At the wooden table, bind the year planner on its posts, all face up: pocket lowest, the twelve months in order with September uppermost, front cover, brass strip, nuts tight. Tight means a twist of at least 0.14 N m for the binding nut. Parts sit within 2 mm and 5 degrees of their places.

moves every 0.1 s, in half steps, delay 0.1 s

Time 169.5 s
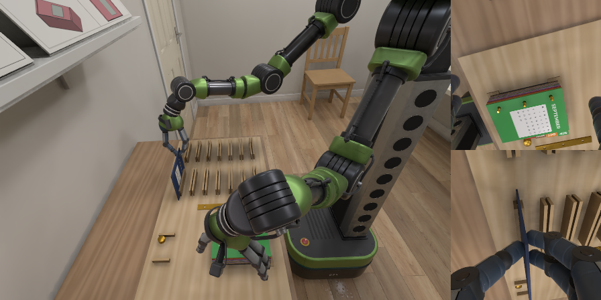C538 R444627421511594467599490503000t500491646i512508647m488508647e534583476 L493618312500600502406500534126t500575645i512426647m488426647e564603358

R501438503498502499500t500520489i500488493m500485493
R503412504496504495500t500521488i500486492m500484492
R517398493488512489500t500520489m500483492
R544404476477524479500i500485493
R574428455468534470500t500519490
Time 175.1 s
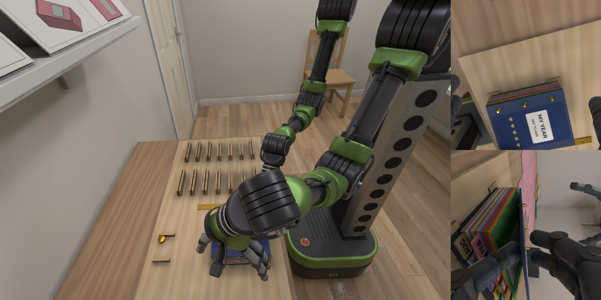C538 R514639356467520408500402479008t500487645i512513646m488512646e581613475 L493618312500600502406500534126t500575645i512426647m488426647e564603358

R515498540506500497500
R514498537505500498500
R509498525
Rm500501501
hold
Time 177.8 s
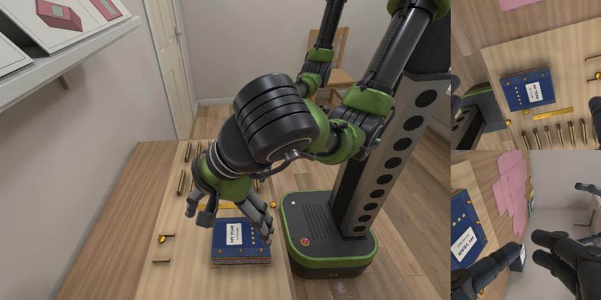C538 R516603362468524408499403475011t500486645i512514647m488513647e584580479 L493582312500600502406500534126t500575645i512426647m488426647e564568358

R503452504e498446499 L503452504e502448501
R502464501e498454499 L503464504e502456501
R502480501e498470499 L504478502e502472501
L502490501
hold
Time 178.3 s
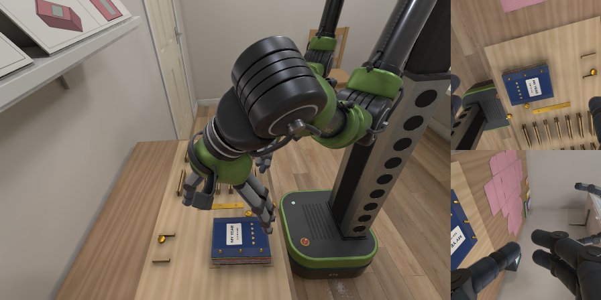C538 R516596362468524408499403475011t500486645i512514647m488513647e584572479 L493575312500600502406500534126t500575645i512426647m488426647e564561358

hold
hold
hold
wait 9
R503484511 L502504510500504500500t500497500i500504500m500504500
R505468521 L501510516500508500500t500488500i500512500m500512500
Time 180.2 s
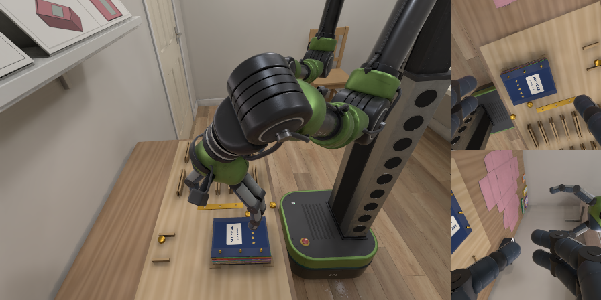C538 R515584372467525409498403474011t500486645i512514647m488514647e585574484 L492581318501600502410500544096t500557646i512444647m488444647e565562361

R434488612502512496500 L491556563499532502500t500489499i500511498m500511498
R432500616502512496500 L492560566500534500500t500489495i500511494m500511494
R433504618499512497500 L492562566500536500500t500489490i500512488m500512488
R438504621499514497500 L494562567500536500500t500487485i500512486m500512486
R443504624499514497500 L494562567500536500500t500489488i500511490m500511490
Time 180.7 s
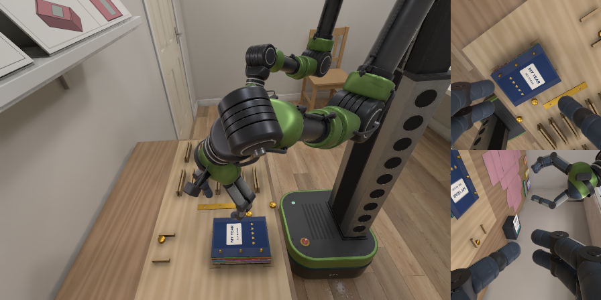C538 R501583396460526412494404474011t500486645i512514647m488514647e586576492 L490593331501600501424500565058t500539639i512464638m488464638e568566368

R450502628501514498500 L493562569500536500500t500489493i500510495m500510495
R456502630501514498500 L493560569499536502500t500501500i500499500m500499500
R462500632499514497500 L493562569499536502500t500493497i500506498m500506498
R468498633499514497500 L494562567499536502500t500498499i500502499m500502499
R475496634499514497500 L493562569500536500500t500492497i500506498m500506498
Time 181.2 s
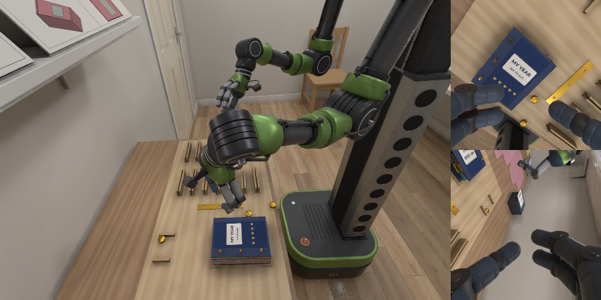C538 R490583424452527416489404475011t500486645i512514647m488514647e589577500 L488607345501600500444500583037t500528629i512474631m488474631e569569375

R481496635498514499500 L494562567500536500500t500498501i500502501m500502501
R489496637498514499500 L491560568500536500500t500497500i500502500m500502500
R495494638496514498500 L491560568499536502500t500501502i500500501m500500501
R504492638496514500500 L492560566499536502500t500501501
R511490637497514501500 L494562567502534501500
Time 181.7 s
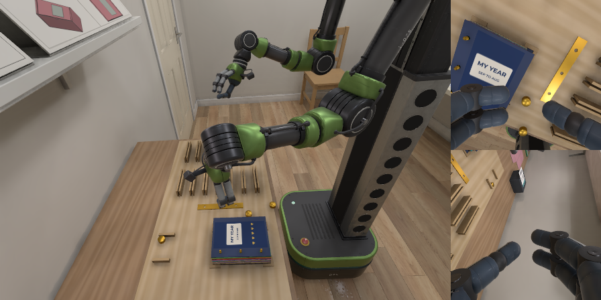C538 R486582455444526421485404478011t500486645i512514647m488514647e596579507 L486622360501600500470501595031t500524630i512477631m488477631e569571381

R519490635497514501500 L494562567502534501500
R527486632496514503500 L493560564500534500500
R535484630496514503500 L495554556499530502500
R544484627495514504500 L494550549499526502500
R546482617495514504500 L496546538501520503500
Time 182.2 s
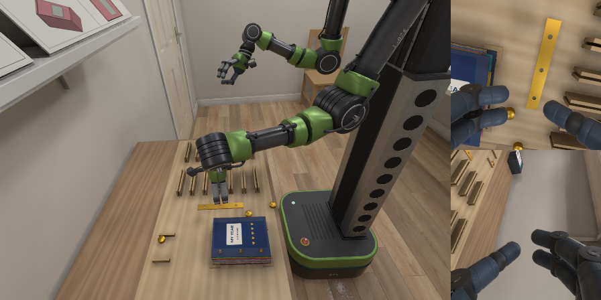C538 R492580484436524427484403482011t500486645i512514647m488514647e605579508 L484635373500600500493500600031t500525630i512477631m488477631e567570384

R545482603495512504500 L498542529500516500500
R538486579498510504500 L500540518
R527490555499508502500 L500538509
R515494531 L501532503502502501500
L502524501
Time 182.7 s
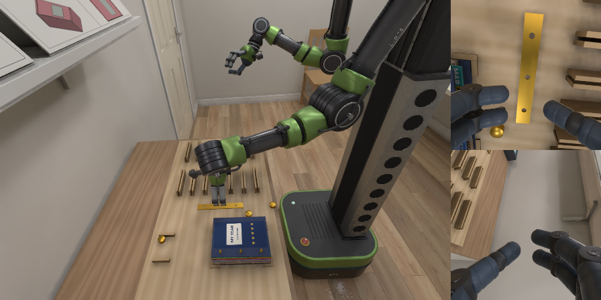C538 R498577500431521431485402485011t500486645i512514647m488514647e610579505 L484644377501600500500500600031t500525630i512477631m488477631e564569385

L503514499
hold
hold
L502498501
hold
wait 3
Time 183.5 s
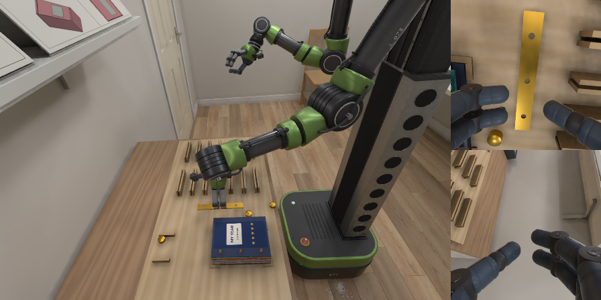C538 R499577500430521431485402485011t500486645i512514647m488514647e610579505 L484645377500600500500500600031t500525630i512477631m488477631e564569385

L502496501
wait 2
L504498500
hold
R503500499
hold
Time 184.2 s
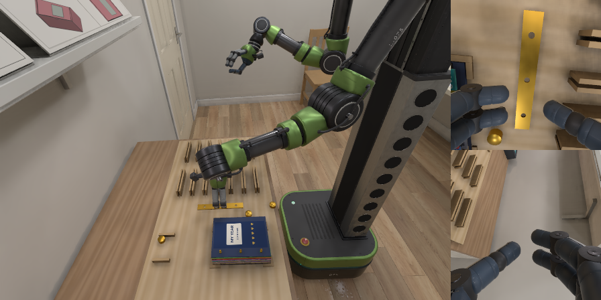C538 R499577500430521431485402485011t500486645i512514647m488514647e610579505 L484645377500600500500500600031t500525630i512477631m488477631e564569385

L502506501
L502518501
L502532501
L502542501
L503542499
L504536500
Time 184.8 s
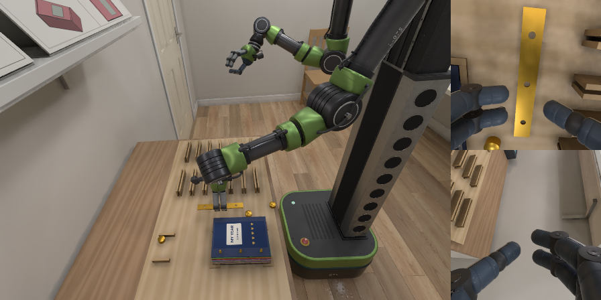C538 R499577500430521431485402485011t500486645i512514647m488514647e610579505 L484650377500600500500500600031t500525630i512477631m488477631e563568384

L503528499
L502522501
L502516501
hold
L502504501
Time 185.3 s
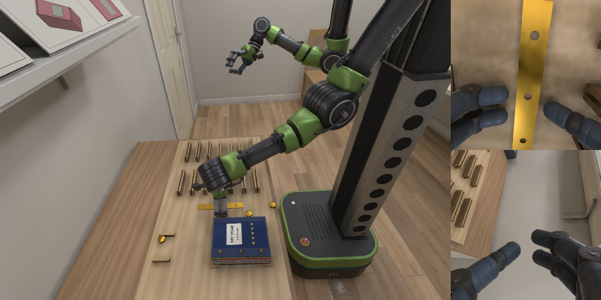C538 R499577500430521431485402485011t500486645i512514647m488514647e610579505 L484656377500600500500500600031t500524629i512477631m488477631e560567383

hold
hold
hold
Lt500496501i500505500m500505500
L503500499
Lt500496501i500505500m500505500
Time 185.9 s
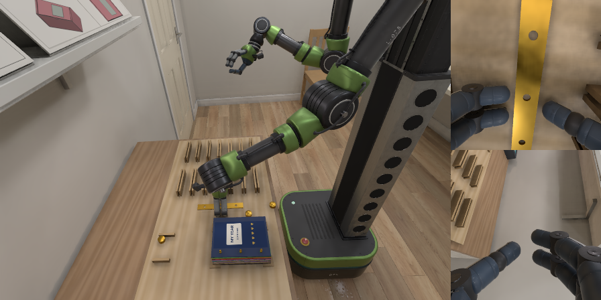C538 R499577500430521431485402485011t500486645i512514647m488514647e610579505 L484657377500600501500499600027t500523629i512479631m488479631e560566383

Lt500495500i500505500m500505500
Lt500495500i500505500m500505500
Lt500495500i500505500m500505500
Lt500495501i500505500m500505500
Lt500498499i500502499m500502499
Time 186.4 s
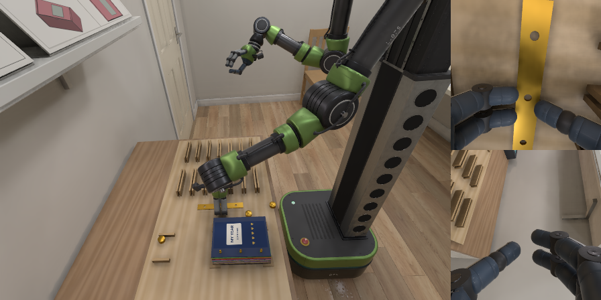C538 R499577500430521431485402485011t500486645i512514647m488514647e610579505 L484656377500600500500500600013t500516630i512485631m488485631e560567383

Lt500498498i500503498m500502498
Lt500496498i500505498m500505498
Li500505498m500505498
Lt500495498
L504498502
L504490502t500494497i500506497m500506497
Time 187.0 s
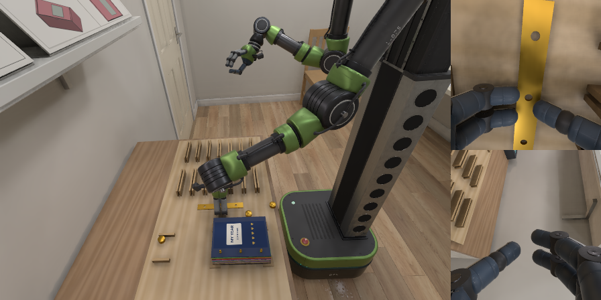C538 R499577500430521431485402485011t500486645i512514647m488514647e610579505 L484656377500600500500500600012t500515629i512486631m488486631e560567383

L502482501
L502472501t500492496
L503466499
L503464499t500491495i500507496m500507496
L502470501
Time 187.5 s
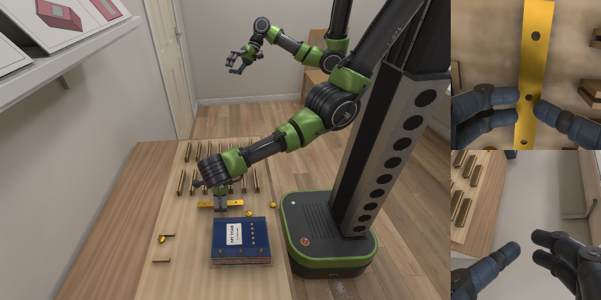C538 R499577500430521431485402485011t500486645i512514647m488514647e610579505 L484652377500600500500500600012t500515629i512486631m488486631e562568384

L502482501
Lt500489494i500508496m500508496
hold
Lt500488493i500509495m500509495
hold
L502494501
L502486501t500487492i500510495m500510495
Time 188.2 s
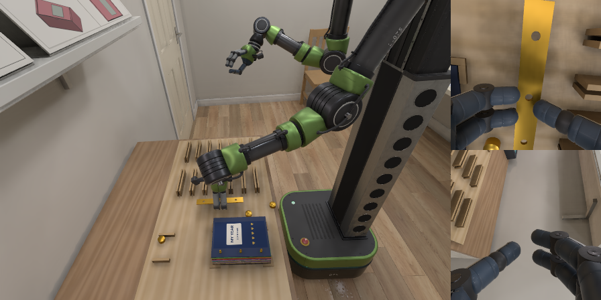C538 R499577500430521431485402485011t500486645i512514647m488514647e610579505 L484649377500600500500500600012t500515629i512486631m488486631e563568384

L503474499
L504458488t500486491i500511494m500511494
L508448472
L515454447
L522468424t500485490i500512494m500512494
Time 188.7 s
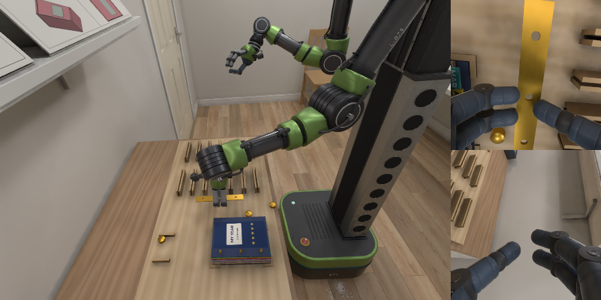C538 R499577500430521431485402485011t500486645i512514647m488514647e610579505 L484644375500600500500500600012t500515629i512486631m488486631e565569384

L525480407
L526486400
L527488399
L527488399500500500500
L527488401503502499500
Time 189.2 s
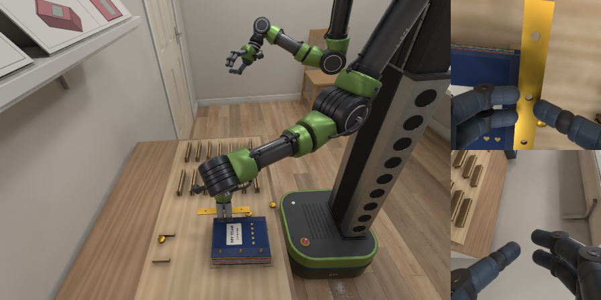C538 R499577500430521431485402485011t500486645i512514647m488514647e610579505 L490639355500600501500499600012t500515629i512486631m488486631e565567376

L525486402
L524492413
L520498427
L513508455
L508512477
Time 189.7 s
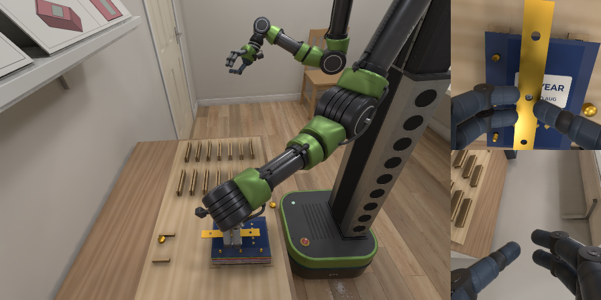C538 R499577500430521431485402485011t500486645i512514647m488514647e610579505 L494638336500600502501498600012t500515629i512486631m488486631e562563366

L504510493
hold
hold
hold
hold
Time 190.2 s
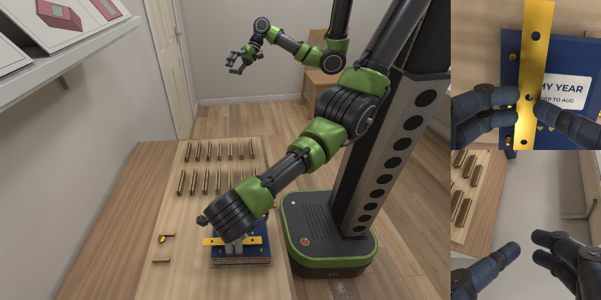C538 R499577500430521431485402485011t500486645i512514647m488514647e610579505 L494640334500600502501498600012t500515629i512486631m488486631e561562365

hold
L509498496
L517500489
L525500482499500502500
L526502480
L525502482497500501500
L518504487
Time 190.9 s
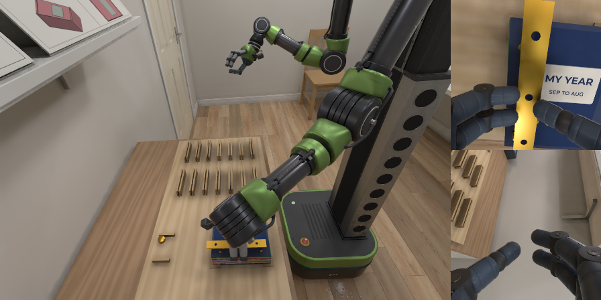C538 R499577500430521431485402485011t500486645i512514647m488514647e610579505 L498640332500600502501498600012t500515629i512486631m488486631e564563365

L513508493
L506510497
L503512499
L502512501
L504514502
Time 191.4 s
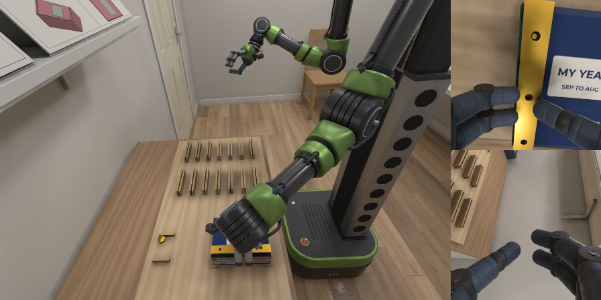C538 R499577500430521431485402485011t500486645i512514647m488514647e610579505 L500642330500600501501499600012t500515629i512486631m488486631e564563364

L502514501
L502510501
hold
hold
hold
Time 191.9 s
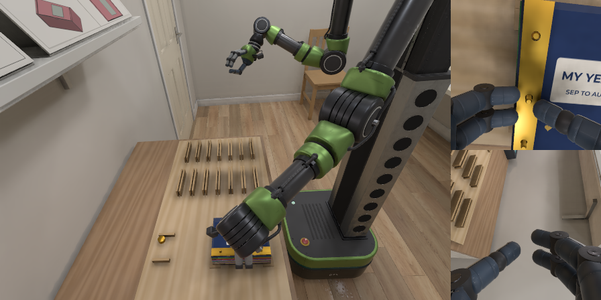C538 R499577500430521431485402485011t500486645i512514647m488514647e610579505 L500645330500600501501499600012t500515629i512486631m488486631e563563364

Lt500492496i500507497m500506497
Lt500500501i500501500m500501500
Lt500502500i500499500m500498500
Lt500503500i500497500m500497500
Lt500505500i500495500m500495500
Lt500507500i500492500m500492500
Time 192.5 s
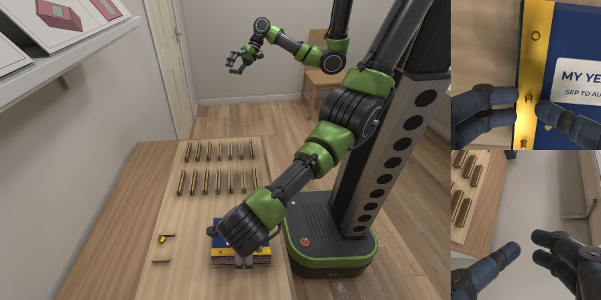C538 R499577500430521431485402485011t500486645i512514647m488514647e610579505 L500645330500600501501499600017t500518629i512484631m488484631e563563364

Lt500505500i500494499m500494499
hold
hold
hold
L502494501
L502484501
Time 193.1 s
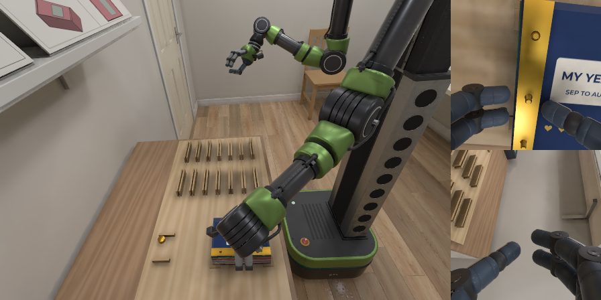C538 R499577500430521431485402485011t500486645i512514647m488514647e610579505 L500645330500600501501499600028t500523629i512478631m488478630e563563364

L502470501
L502458501
L504456502
L504462502
L504474502
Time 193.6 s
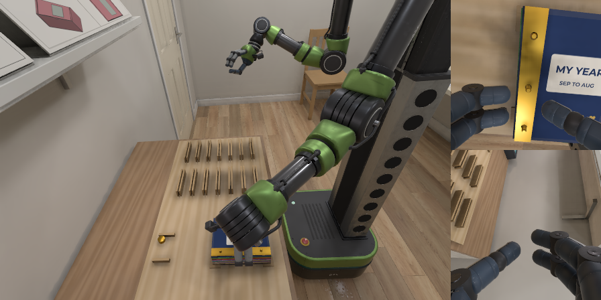C538 R499577500430521431485402485011t500486645i512514647m488514647e610579505 L500639330500600501501499600028t500523629i512478631m488478630e565564365

L502484501
hold
hold
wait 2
Lt500507506i500494506m500494506
Lt500523515i500478515m500479515
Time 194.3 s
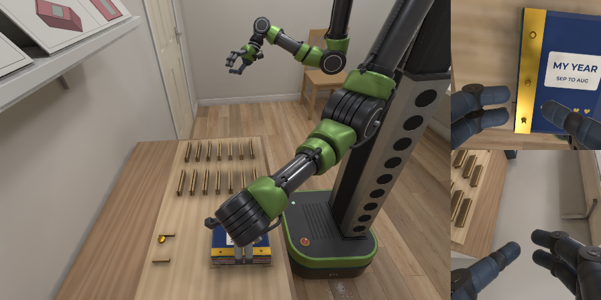C538 R499577500430521431485402485011t500486645i512514647m488514647e610579505 L500636330500600501501499600031t500524631i512477632m488476632e566565366

Lt500540516i500460516m500461516
Lt500540510i500457509m500457509
hold
Li500486498m500486498
Lt500506498
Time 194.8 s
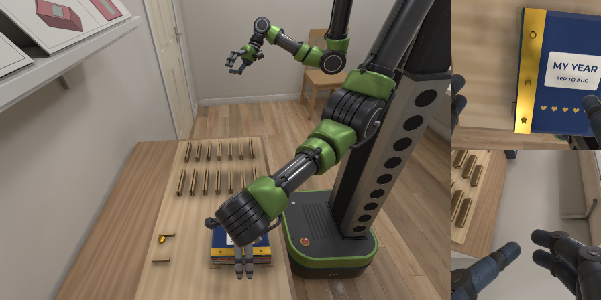C538 R499577500430521431485402485011t500486645i512514647m488514647e610579505 L500636330500600501501499600125t500570647i512428647m488428647e566565366

hold
Lt500498499i500504500m500504500
L503498506500496500500t500488500i500512500m500512500
L506498510500490500500t500488500i500512500m500512500
L509498516500484500500t500489500i500511500m500511500
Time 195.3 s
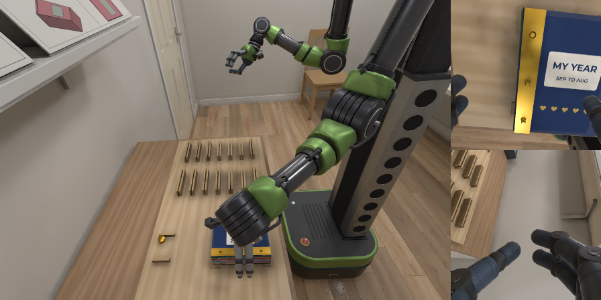C538 R499577500430521431485402485011t500486645i512514647m488514647e610579505 L500636330500600501499499600110t500564646i512437647m488437647e566565366

L514498521500480500500t500489500i500511500m500511500
L517496527499476502500t500489500i500511500m500512500
L518496530497472501500t500489500i500511500m500511500
L522496536497468501500t500489500i500511500m500512500
L524496540498464499500t500489500i500511500m500512500
